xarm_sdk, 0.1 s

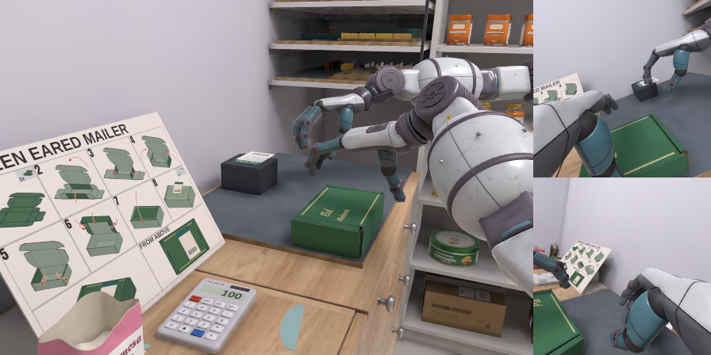R 807 -170 149, 15 48 -86, 81 44 39, 51, tips 21 22 153, 30 94 155, 6 94 154. L 669 -4 124, 23 -24 -94, -97 -4 -22, 119, tips 22 33 141, 30 -148 142, 5 -148 142. Base. Camera 466 859 422, 40 -86 -31, -90 -43 1
right.set_servo_cartesian([807.3, -169.9, 148.6, 155.7, -19.0, 126.8])
right.set_gripper_position(365)
right.move_thumb(21.4, 22.4, 153.0)
right.move_index(30.0, 93.8, 154.7)
right.move_middle(5.8, 94.0, 154.4)
left.set_servo_cartesian([669.1, -3.9, 124.1, -166.6, -14.2, -90.8])
left.set_gripper_position(850)
left.move_thumb(21.8, 32.9, 141.0)
left.move_index(30.0, -147.7, 141.9)
left.move_middle(5.5, -148.0, 142.4)
base.move(0.0, 0.0, 0.0)

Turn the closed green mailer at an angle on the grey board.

right.set_servo_cartesian([814.9, -186.5, 149.3, 148.8, -16.5, 129.4])
right.move_thumb(21.6, 22.5, 153.1)
right.move_index(29.9, 94.0, 154.7)
right.move_middle(5.3, 94.3, 154.0)
left.set_servo_cartesian([676.5, -4.9, 124.1, -171.8, -16.6, -90.4])
left.move_thumb(21.8, 32.1, 140.9)
left.move_index(29.9, -147.9, 141.8)
left.move_middle(5.6, -148.1, 142.3)
base.move(0.1, 0.0, 0.0)
